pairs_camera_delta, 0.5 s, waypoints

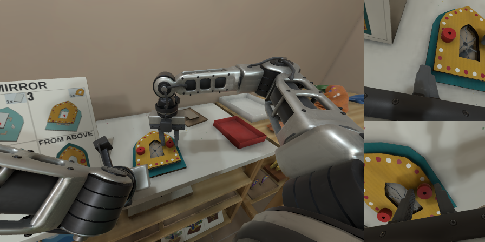R -45 78 443, 1 85 52, 100 3 -5, 38. L -148 160 350, -21 30 93, 95 -17 27, 0. Base. Head -37 32. Camera 343, 0 -85 -53

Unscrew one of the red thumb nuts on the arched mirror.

R: position x=+0 y=+0 z=+1 rotation rx=+0.1 ry=+57.6 rz=+35.4 | L: position x=+0 y=+3 z=+1 rotation rx=-0.5 ry=-0.3 rz=-0.4 | base forward=+0 left=+0 turn_left=+0.0 | head pan=+0.7 tilt=-0.1
